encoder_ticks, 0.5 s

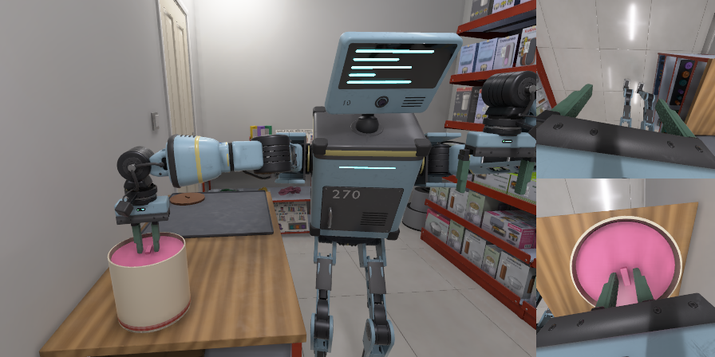R joints 130 -1 96 76 75 88 86, 502 -564 175, -1 -1 -100, 35 -94 1, 27. L joints 133 46 -69 111 113 -115 72, 414 219 323, 0 0 -100, 0 -100 0, 110. Torso joints 401. Base. Camera 1096 -181 516, -96 -14 -26, -14 99 -1
3530,2035,3135,2910,2904,3046,3026,27,3556,2568,1265,3307,3337,738,2872,110,401,0,0,2048

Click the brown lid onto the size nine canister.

3557,2036,3114,2911,2883,3074,3015,27,3556,2569,1265,3308,3338,738,2873,110,401,0,0,2048
